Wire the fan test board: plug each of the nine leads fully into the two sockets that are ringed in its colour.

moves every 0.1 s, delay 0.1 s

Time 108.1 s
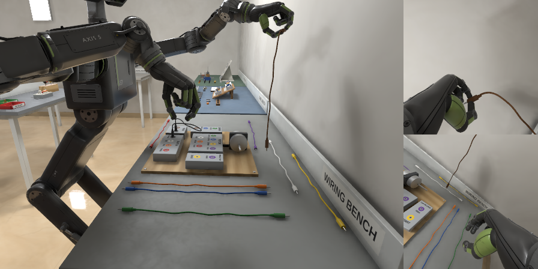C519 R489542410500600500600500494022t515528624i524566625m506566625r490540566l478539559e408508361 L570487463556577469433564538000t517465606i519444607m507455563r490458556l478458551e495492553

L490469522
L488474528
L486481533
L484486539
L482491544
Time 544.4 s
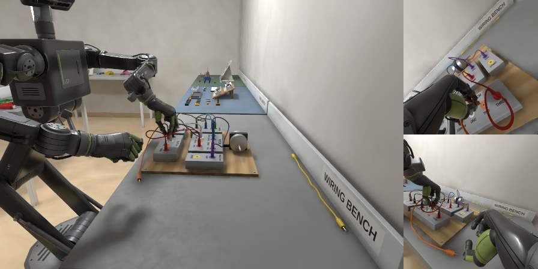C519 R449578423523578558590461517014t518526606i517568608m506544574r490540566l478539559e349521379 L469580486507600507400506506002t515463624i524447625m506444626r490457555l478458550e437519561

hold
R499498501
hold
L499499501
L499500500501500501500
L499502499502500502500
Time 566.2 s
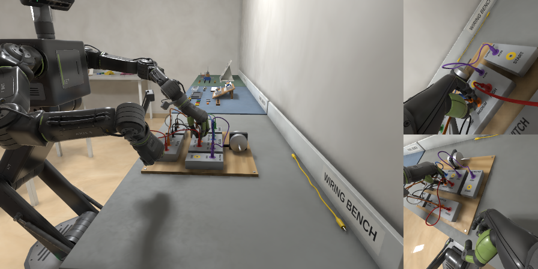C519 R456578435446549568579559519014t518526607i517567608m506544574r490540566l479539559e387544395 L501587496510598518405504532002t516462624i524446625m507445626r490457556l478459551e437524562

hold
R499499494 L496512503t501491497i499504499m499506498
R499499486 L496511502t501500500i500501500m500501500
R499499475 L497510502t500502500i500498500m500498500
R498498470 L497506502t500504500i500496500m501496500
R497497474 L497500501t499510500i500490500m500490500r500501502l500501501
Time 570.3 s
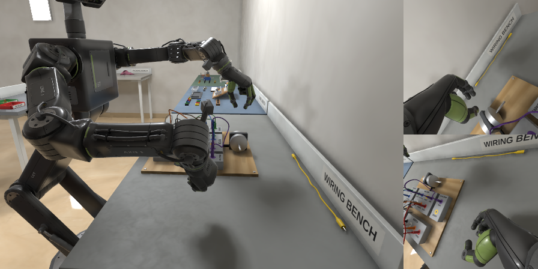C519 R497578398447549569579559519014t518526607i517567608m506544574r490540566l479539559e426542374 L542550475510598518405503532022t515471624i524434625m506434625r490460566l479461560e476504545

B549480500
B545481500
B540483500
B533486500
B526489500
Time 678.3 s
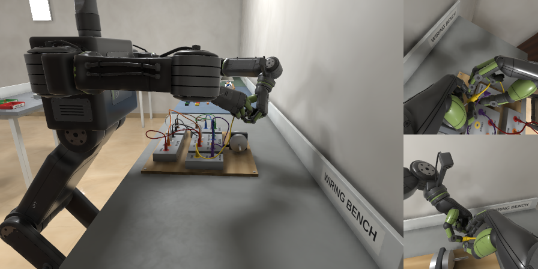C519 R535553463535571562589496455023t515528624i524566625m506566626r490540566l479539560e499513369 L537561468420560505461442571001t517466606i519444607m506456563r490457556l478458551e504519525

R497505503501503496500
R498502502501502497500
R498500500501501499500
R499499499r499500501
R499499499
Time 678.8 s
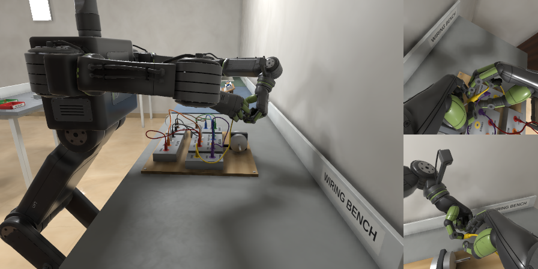C519 R535556465541568561587492451023t515528624i524566625m506566626r490540566l479539560e500516373 L537561468420560505461442571001t517466606i519444607m506456563r490457556l478458551e504519525

hold
Rt500504500i500496500m500494499
hold
Rt500504500i500496500m500495500
Rt500504500i500495500m500496500r501500500
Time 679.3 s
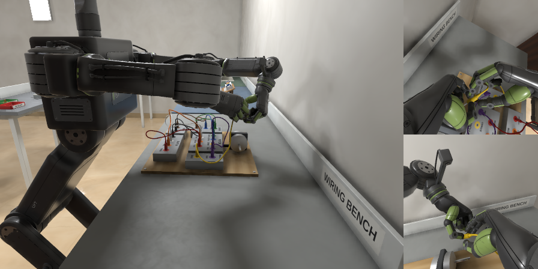C519 R535556465541568561587492451015t515531624i524562625m506560625r490540566l479539560e500516373 L537561468420560505461442571001t517466606i519444607m506456563r490457556l478458551e504519525

Rt500504500m500496500
Rt500504500i500495500m500495500
Rt500504500i500495500m500496500
Rt500504500i500495500m500495500
Rt500502499i499498499m500499499
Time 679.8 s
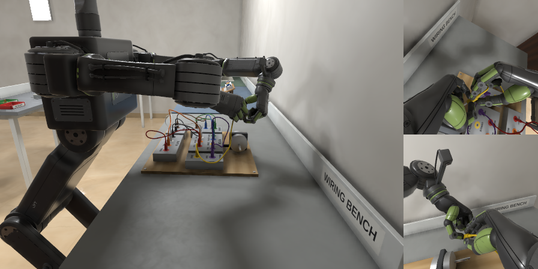C519 R535556464541568561587492451005t515535625i524556626m506555626r491540566l479539560e500516373 L537561468420560505461442571001t517466606i519444607m506456563r490457556l478458551e504519525

Rt501510497i498495498m500495498r499500498l500500498
Rt501518494i498491497m500491496r500500497l500500497
Rt502521492i498489496m499489495l501500497
Rm499490495r500500497l501500497
Rr500500497
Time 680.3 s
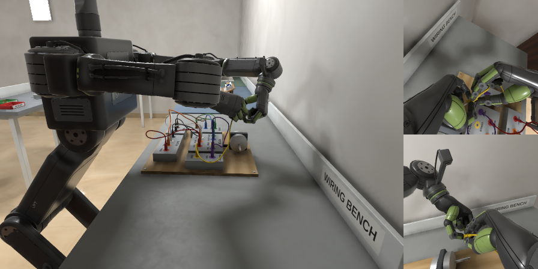C519 R535556464541568561587492451001t515538624i524555626m506553625r491540563l479539557e500516373 L537561468420560505461442571001t517466606i519444607m506456563r490457556l478458551e504519525

Rl500500497
Rr500500497
hold
Rr500501497l500501498 Lt501497499i500503498
Lt500499500i500501500
Lt500502500i500498500
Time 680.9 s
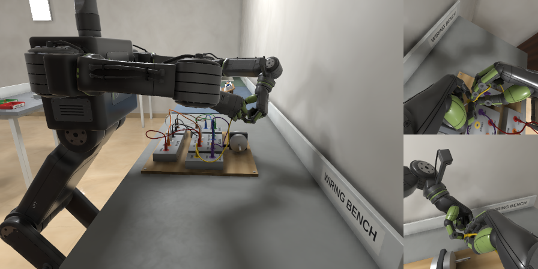C519 R535556465541568561587492451001t516538624i524555626m506552625r491540558l479540553e500516373 L537561468420560505461442571001t517466607i519443608m506456563r490457556l478458551e504519525

Rr499501498l500501499 Lt500504501i500496500
Lt500506500i499492500m500500501r500500501l500500501
Lt500508500i499491500m500501505r500502503l501502503
Rr500502499l500501499 Lt500505499m500500506r500503504l500501503
Lt500502499m500500506r500502507l501502505
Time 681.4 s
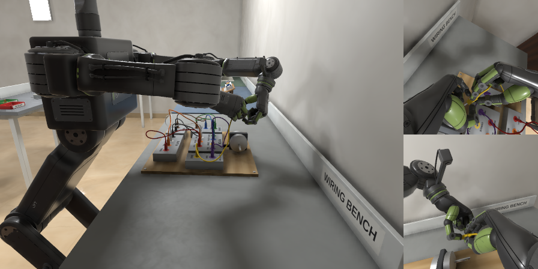C519 R535556465541568561587492451001t516538624i524555626m506552625r490541557l478541552e500516373 L537561468420560505461442571013t517473607i518434608m506456566r490458558l478459553e504519525

Lm500500506
L501498500r500500504l500500503
Re499505500 L504497500m500500503r500500502l500500502
L507495501r500500502
R498499500498498500500e499509498 L509494501m500500501
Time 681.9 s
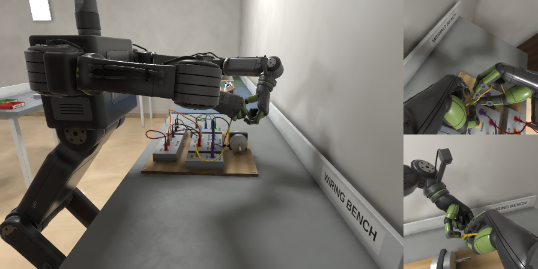C519 R535555465541568561587492451001t516538624i524555626m506552625r490543556l478542551e500517373 L539560468420560505461442571015t517474606i517432608m506456573r490460565l478460558e505518524

R496498503496495499500e499510499 L510494501l501500501
R494495505494492498500e500500499 L510492503
R492494508492488498500e501488499 L509488507500499497500
R491494509490486498500 L508487512499498495500
R491492510489486497500 L506483519498498492500
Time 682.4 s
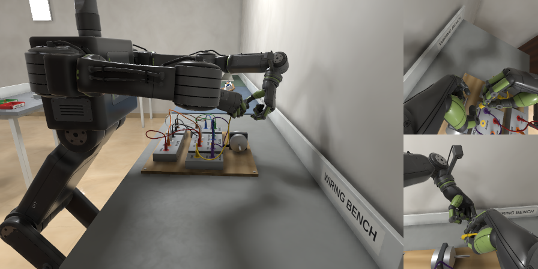C519 R532554467534573559593485466001t516538624i524555626m506552625r490543556l478542551e500517372 L545556471421562504459443571015t517474606i517432608m506456574r490460566l479461559e506516519

R491492510489485497500 L503482525498497490500e491489528
R492493510490485497500 L499485529498497489500e487490535
R492492510490486498500 L497488530498497489500e484494537
R491493509489486498500 L495492531498497489500e480499537
R491492509490485497500 L493492531498497489500e478500536
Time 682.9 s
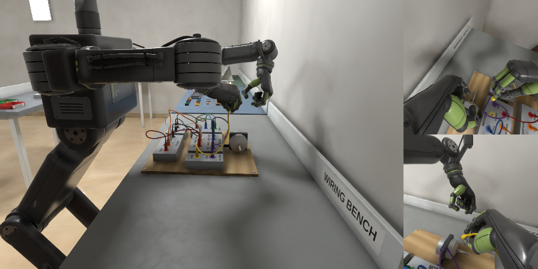C519 R528551473522583551597476496001t516538624i524555626m506552625r490543556l478542551e500507373 L547549485434576498445455570015t517474606i517432608m506456574r490460566l479461559e500511535

R491492510490485497500 L491495531498497489500e476501536
R491492509489486498500 L490498531498497489500
R491492509489486498500 L489499531498496489500
R491492510490486497500 L488500531498496489500
R491493510490485497500 L487502530498497489500
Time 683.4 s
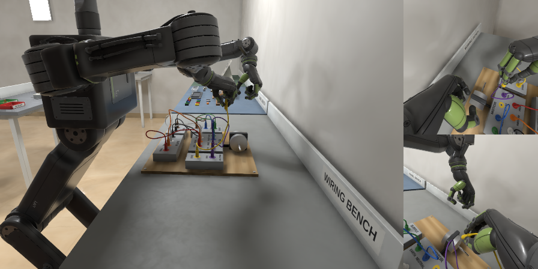C519 R523548478514591538593474527001t516538624i524555626m506552625r490543556l478542551e499497376 L543549503452587491433471568015t517474606i517432608m506456574r490460566l479461559e486512555

R491493510490485497500 L487502530498497489500
R491494509490486498500e496481511 L487504530498497490500
R490495510489486498500e495480514 L487504530498497490500
R490495510489486497500e496484514 L487505529498497489500
R490497511490486497500e496486516 L487506529498497489500
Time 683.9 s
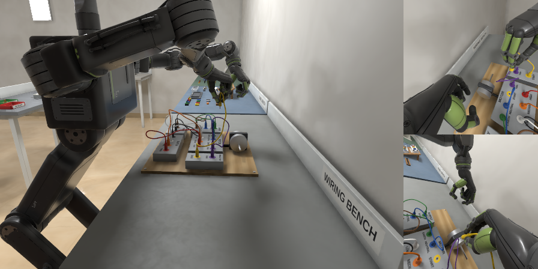C519 R519546483511597524581478554001t516538624i524555626m506552625r490543556l478542551e498487382 L537551518470594486425486565015t517474606i517432608m506456574r490460566l479461559e466514569

R490499510490486497500 L487507529498497489500
R490502509490486498500 L487508529498497489500
R491505508490486498500 L486508529498497489500
R493509507491487497500e502505514 L486509528498497489500
R495515504493491498500e507519510 L487510528498496489500
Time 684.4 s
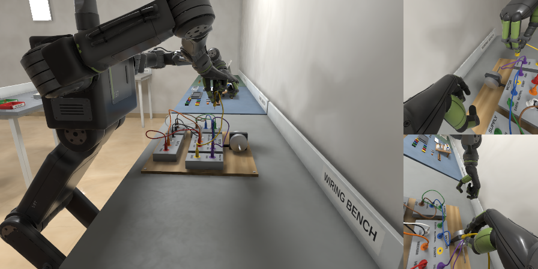C519 R514548489512599506561488579001t516538624i524555626m506552625r490543556l478542551e496482390 L531556536493598480420507560015t517474606i517432608m506456574r490460566l479461559e445513576

R497521501496495499500e509527507 L488510528498496489500
R498525500e509531503 L487511527498497490500
R499527499e509536500 L487511527498497489500
R499528499500500500500e507537501 L488512528498497489500e477497500
R499527498e505536501 L488512528499497489500e481503500
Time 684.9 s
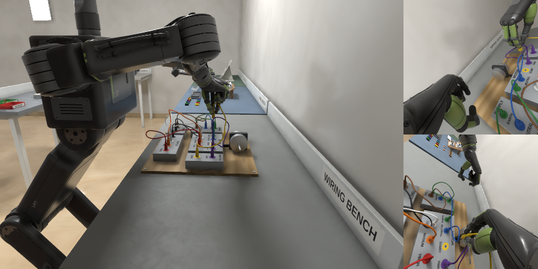C519 R513561490512599502555491583001t516538624i524555626m506552625r490543556l478542551e500496392 L525563552515596476420526554015t517474606i517432608m506456574r490460566l479461559e428508578

R499527499e503535502 L488513528499497489500
R500527499e502536501 L489513527498497489500e490507500
R499527499e499538501 L489513525498497490500e488510499
R500522499e498532500 L491511523499497490500e490512500
R499518498e498525501 L494509516499499493500e495515498
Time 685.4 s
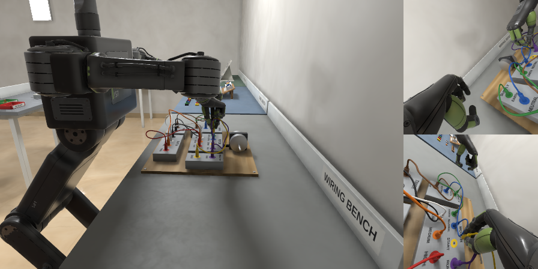C519 R513575490512599502555491583001t516538624i524555626m506552625r490543556l478542551e502516391 L520570567535590475424543548015t517474606i517432608m506456574r490460566l479461559e419512577

R499510498e498516501 L495505510500499496500e496513499
R499504499e499507502 L497501503
Re500501502
hold
hold
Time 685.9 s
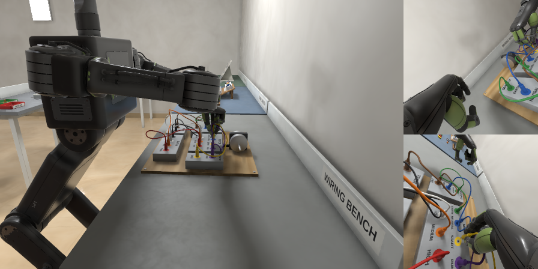C519 R513580489513599502555491583001t516538624i524555626m506552625r490543556l478542551e501523391 L519573571540588475426548547015t517474606i517432608m506456574r490460566l479461559e416517577

hold
R499500499499500500500e499505502
R499501498e498510503
R499503497498500500500e498510502
R499506496498500501500e498510502
R499505497e498511502
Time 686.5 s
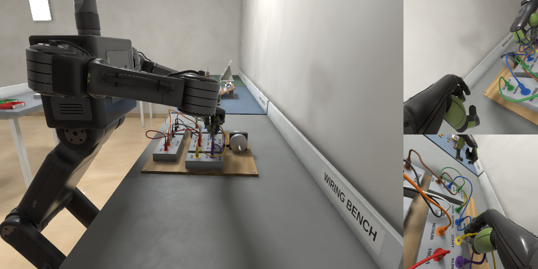C519 R513581489512599500555493583001t516538624i524555626m506552625r490543556l478542551e500526391 L519573571540588475426548547015t517474606i517432608m506456574r490460566l479461559e417516577

R499505498499500500500e498511502
R499504498e497512502 L499498499
R499504499e497511502
R500503499e498507502
R499504498
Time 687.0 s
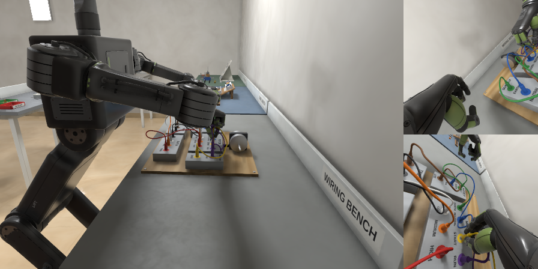C519 R513583488512599499555494584001t516538624i524555626m506552625r490543556l478542551e499532391 L519572571540588475426548547015t517474606i517432608m506456574r490460566l479461559e417516577

hold
hold
hold
R500504498499500501500
R500505498
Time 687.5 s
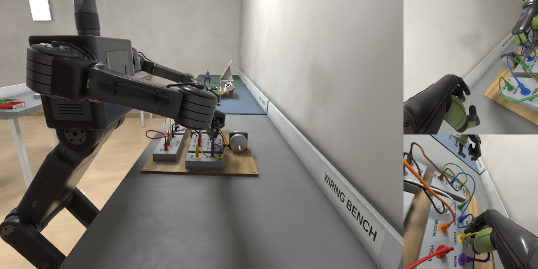C519 R513584488512599499555494584001t516538624i524555626m506552625r490543556l478542551e499533391 L519572571540588475426548547015t517474606i517432608m506456574r490460566l479461559e417516577

R499507497
R499508497
R499510496499501501500
R499512496
R499513497
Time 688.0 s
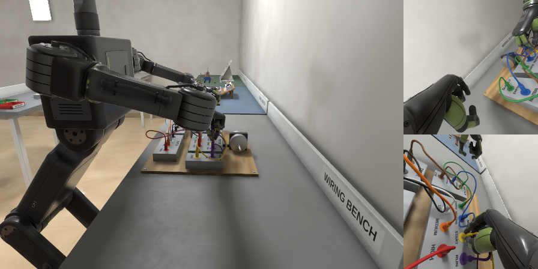C519 R513585488511599499555495583000t516539624i524555626m506552624r490543556l478542551e499534391 L519572571540588475426548547015t517474606i517432608m506456574r490460566l479461559e417516577

R500513497498500501500
R500511497
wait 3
Rt501513495i497491496m500495497r500500501l500500501
R500508497t500503499i499499499m501503500r500500503
Rt500492501i500506500m501512501r500498508l501498505
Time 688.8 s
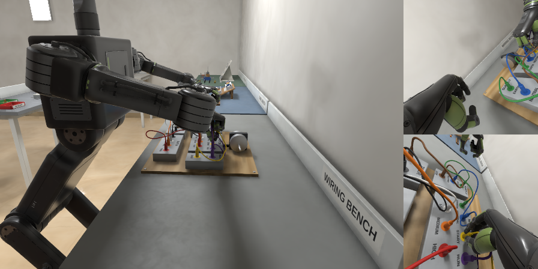C519 R513587488511599498555496583000t515540623i525557626m506552624r490543556l478542551e498534391 L519572571540588475426548547015t517474606i517432608m506456574r490460566l479461559e417516577

Rt500489502i500508500m501513502r500498508l501498507
R499504498t500487501i500507499m500514502r500498507l501498506
Rt500493501i499506500m500507501r500499504l500499504
Rt500498500i498504500m500502500r500499503l500500502
Rm500499500l500500501
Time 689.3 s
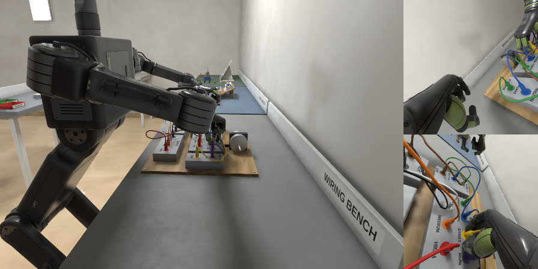C519 R513589487510599497555497583024t515527625i524566625m506567626r490540566l479539559e498535391 L519573571540588475426547547015t517474606i517432608m506456574r490460566l479461559e417516577

hold
R499498500m500499500
R499497500i500499500
R499496500r499501500e499503503
R499496500i501499500e498507502
